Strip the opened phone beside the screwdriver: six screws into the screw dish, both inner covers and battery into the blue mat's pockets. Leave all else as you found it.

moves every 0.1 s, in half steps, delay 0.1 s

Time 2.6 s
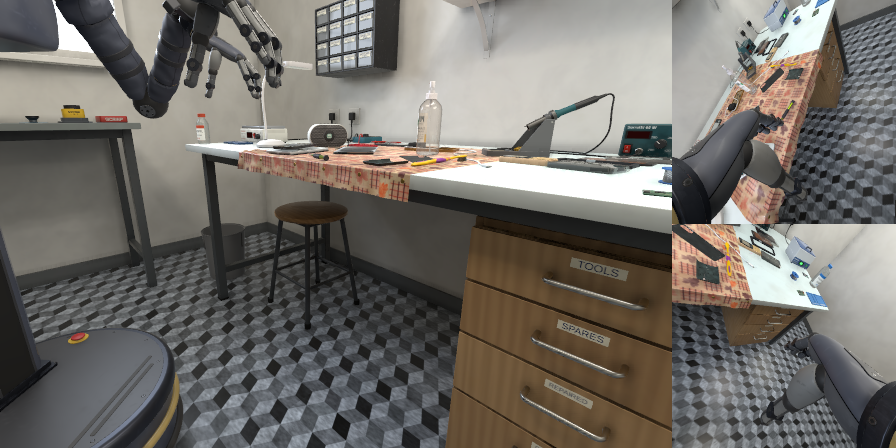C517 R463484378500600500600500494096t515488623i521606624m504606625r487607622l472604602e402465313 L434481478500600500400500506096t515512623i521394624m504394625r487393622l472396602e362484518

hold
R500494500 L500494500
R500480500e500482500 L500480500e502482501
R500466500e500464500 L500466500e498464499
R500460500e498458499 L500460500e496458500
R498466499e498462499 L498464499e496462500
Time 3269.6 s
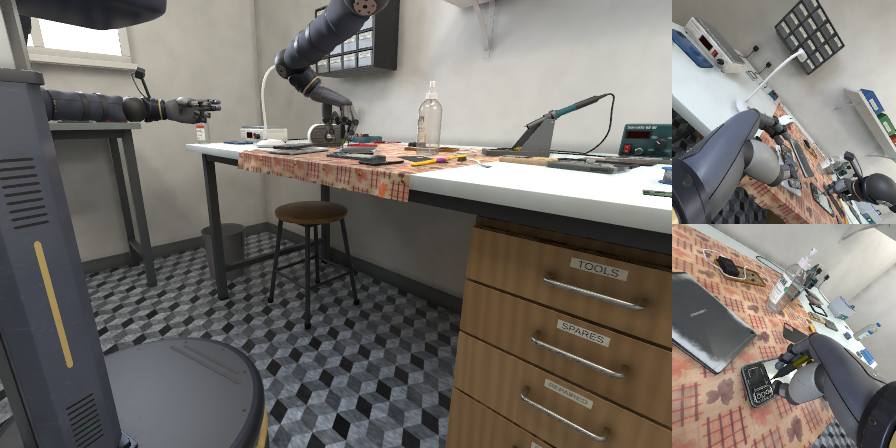C517 R502508492515599502599485498014t515531625i524560625m506561625r490540566l479539560e513440428 L403486529597500475475500403035t515478624i524428625m506428625r490460566l478461559e312483448

Rt500506500i500500499m500496500
Rt500504499i499497499m500499500l500500499
Rt501509497i498494498m500496498r500501498l500500498
Rt501515494i498490497m500493496r500500497l501500497
Rt501515494r500500497
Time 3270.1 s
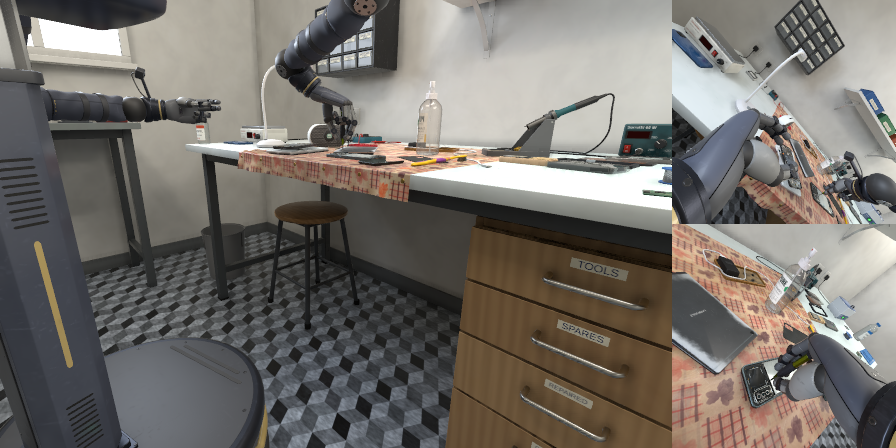C517 R502508492515599502599485498006t516537624i524558626m506557625r490540565l479539559e513440428 L403486529597500475475500403035t515478624i524428625m506428625r490460566l478461559e312483448

Rt501516494i498489496m499492496r500500497l501501497
R499510497r500500497
R499512497r500500497l500500498
R500514496m500495498r500500497l500500498
hold
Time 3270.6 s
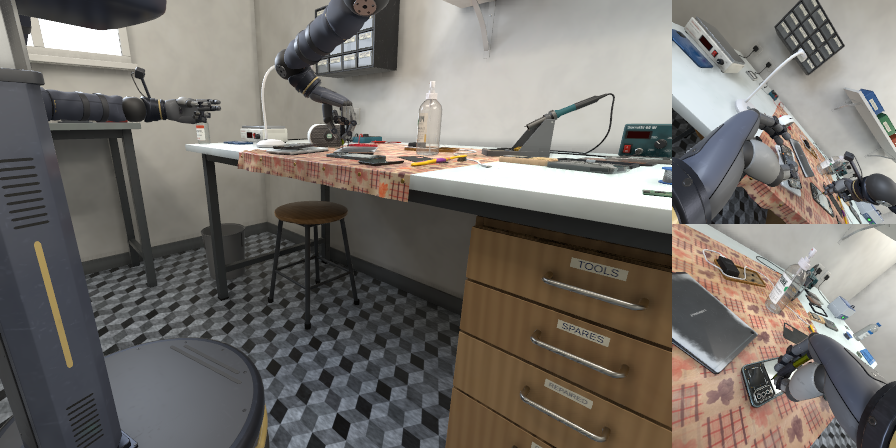C517 R502508492516599502599485498002t515538624i524557625m505554624r490540560l479539554e513440428 L403486529597500475475500403035t515478624i524428625m506428625r490460566l478461559e312483448

Ri498489496r500501497l500501498
R501516498497496501500
R500516496497492501500
R500516496499488502500r500501499l500501499
R500516496499482502500
R502516494497480501500
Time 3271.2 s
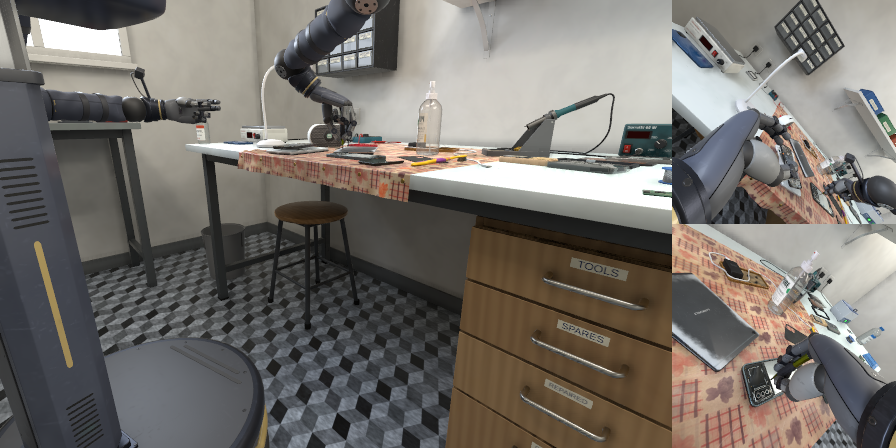C517 R502508492516599503599484504002t515538624i525557625m506554624r490541557l479541552e514440427 L403486529597500475475500403035t515478624i524428625m506428625r490460566l478461559e312483448

R502516494497478501500r499501499l500501499
R502516494497478501500
R503516495499478502500
R503516495499476502500e514488483
R502516494497476501500
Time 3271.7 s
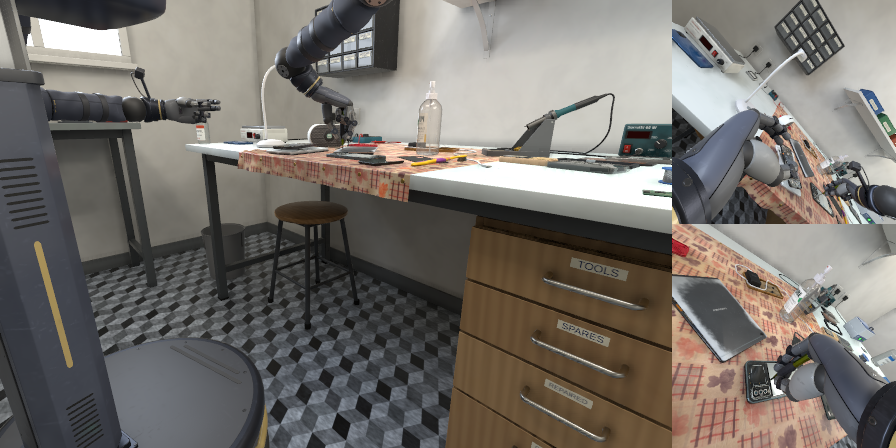C517 R502508491515599506596484523002t515538624i525557625m506554624r490542556l478542551e517438422 L403486529597500475475500403035t515478624i524428625m506428625r490460566l478461559e312483448

R500516496496478502500
R502516497496478502500
R502516494497476501500
R502516494499478502500
R502516494499478502500i497488496m500497499r500501500
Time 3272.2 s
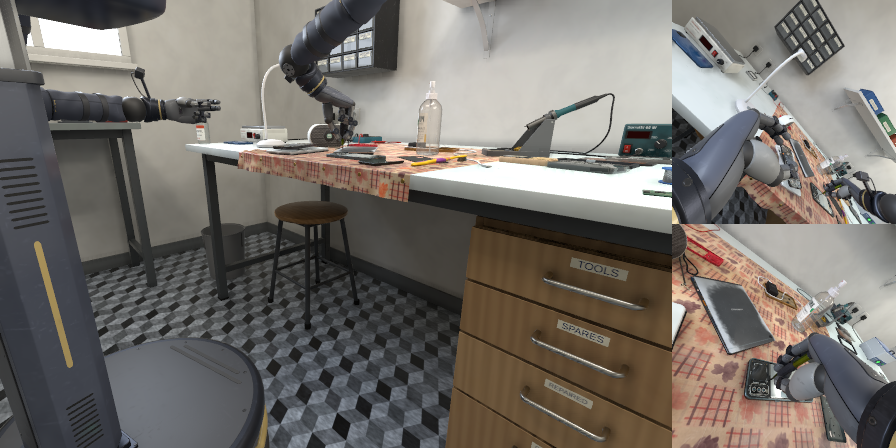C517 R502508491514599509588484544002t515538624i525557625m506554624r490542556l478542551e521434417 L403486529597500475475500403035t515478624i524428625m506428625r490460566l478461559e312483448

R503516495497476501500
R502516497497476501500
R502516494497478501500e510488485
R502516494497478501500t502514495i497490496e510488485
R503516495496478502500t502513496m500497499
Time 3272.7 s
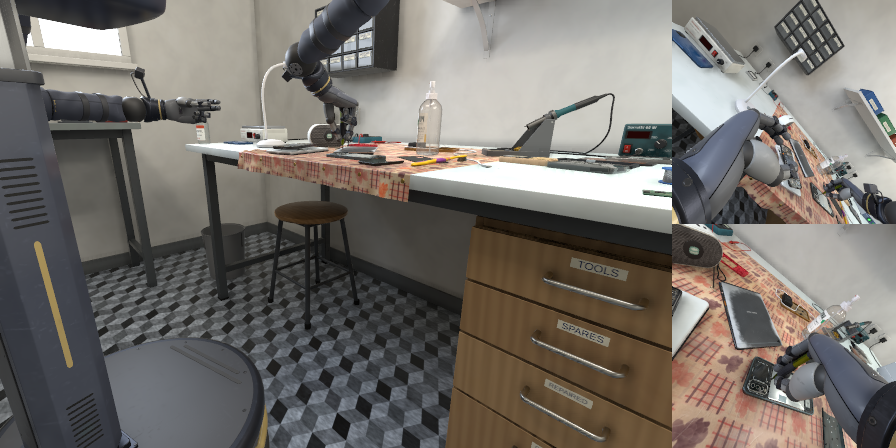C517 R503508491512599512577483561002t515538624i525556626m506554624r490543556l478542551e524431412 L403486529597500475475500403035t515478624i524428625m506428625r490460566l478461559e312483448

R503516495496478502500t502512496m500498499
R503516495497478501500
R503516495497478501500t501511496i498491496
R503516495497478501500t501510497i498491497m500499500
R503516495499478502500
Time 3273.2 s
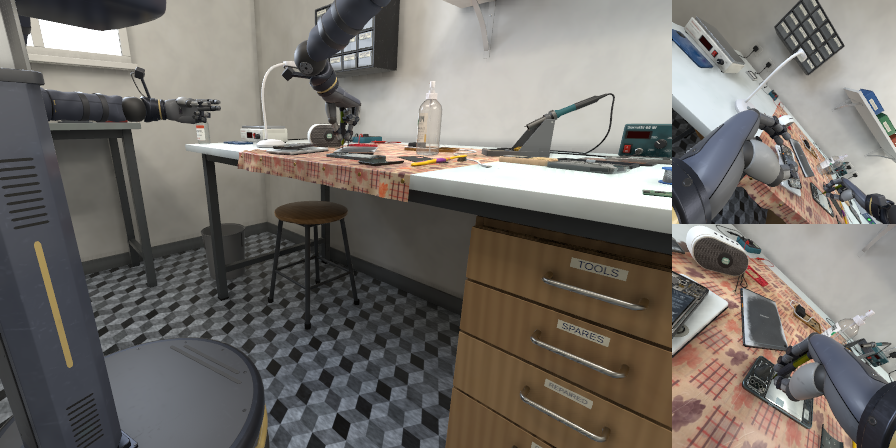C517 R503508491509599514563484576002t515538624i524557626m506554624r490543556l478542551e526429407 L403486529597500475475500403035t515478624i524428625m506428625r490460566l478461559e312483448

R503516495499476502500t501511496i497490496m500498499
R503516495497476501500t501510496i497491496
R503516495497478501500t501509497i498492497m501499500
R503516495497478501500i498491497e504488491
R503516495497478501500t502514495i497488496m500497499
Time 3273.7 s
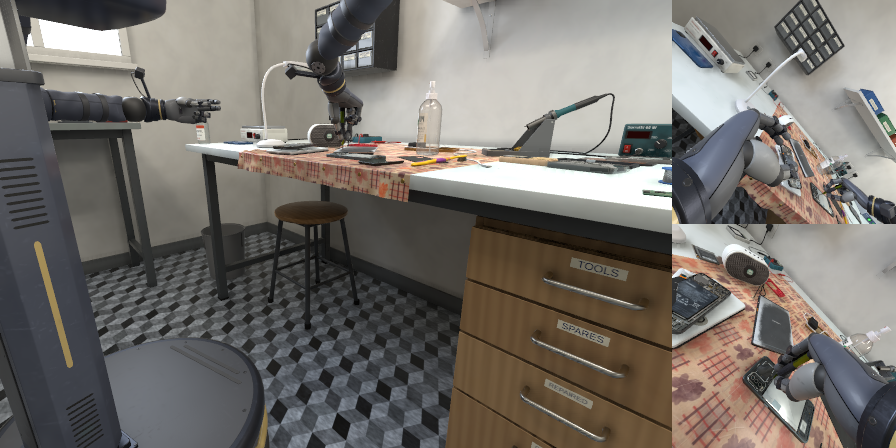C517 R503508491506599516545483588003t515538624i524557626m506554624r490543556l478542551e528426401 L403486529597500475475500403035t515478624i524428625m506428625r490460566l478461559e312483448

R504514498497478501500m500496498
R504514498497480501500
R502512497497482501500t502513496i498489496m500497499
R502512497497486501500t502512496
R504512498499490502500t502511496
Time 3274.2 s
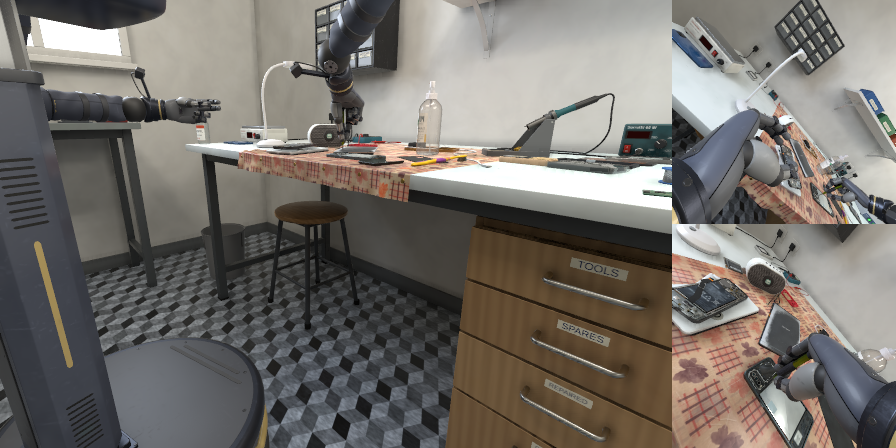C517 R503508491503599516527484595002t515538624i524557626m506554624r490543556l478542551e529423399 L403486529597500475475500403035t515478624i524428625m506428625r490460566l478461559e312483448

R502512497499494502500t502510496i497490496m500498499
Rt501509497i497491497m500499500
Rt501508498
Rt502509497
hold
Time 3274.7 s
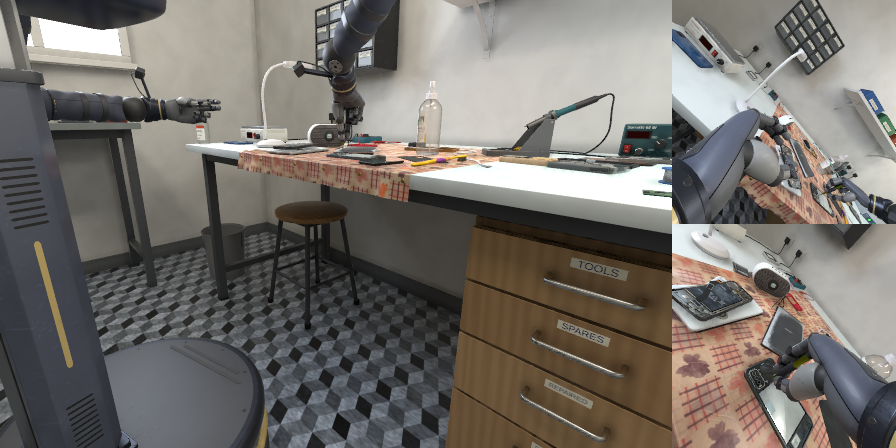C517 R503508491502599516522484596003t515538624i524557626m506555625r490543556l478542551e529422398 L403486529597500475475500403035t515478624i524428625m506428625r490460566l478461559e312483448

Rt502508498
Rt501507498i498492497
hold
R501510498t501503499i499496499m501500500
Rt500500499i500500501m500501500
R501508498t500499500i500502500m500502500
Rt500498500i500503499m500503500
R499508497498508499500t500496500i499503499m500504500
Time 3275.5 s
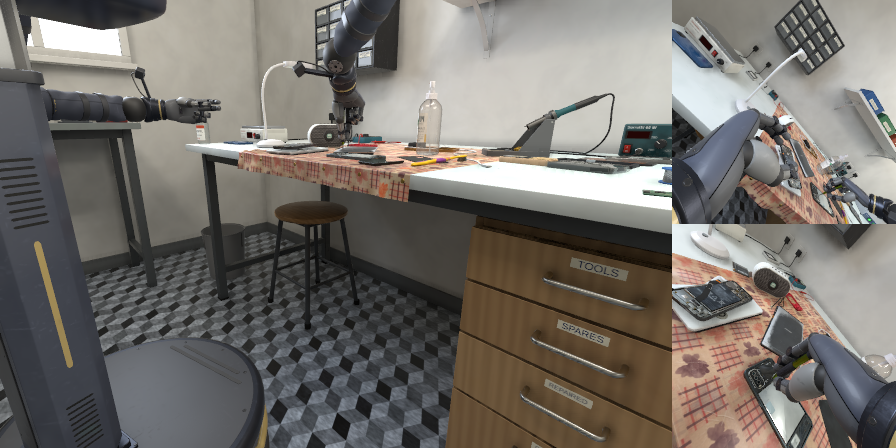C517 R503508491502599516522484596006t515536624i525558627m506555625r490543556l478542551e529422399 L403486529597500475475500403035t515478624i524428625m506428625r490460566l478461559e312483448

R498508499498524499500t500492500i500508499m500509500r500499502l500499501
R497508501499542502500t500494500i499507499m500509500r500500504l501498505e492522523
R496508500499558502500t500496500i500504499r500499504l500499503e487528539
R496508500500568500500i500501500r500498506l501498506e481534552
R496508500498570499500r500498505e475536560
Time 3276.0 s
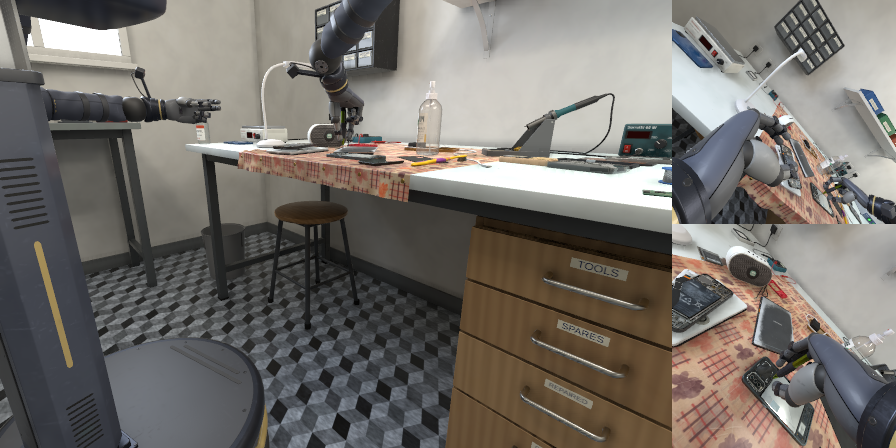C517 R503508491506599515549484586022t515529624i524566625m506566625r490542560l478540554e528426403 L403486529597500475475500403035t515478624i524428625m506428625r490460566l478461559e312483448

R496508502497570501500r500499504e471534564
R496508502497572501500r500500502l500500502e465536565
R496508502498572499500r500500502e462536563
R498508503498570499500e458534561
R498508503500562500500e460530551
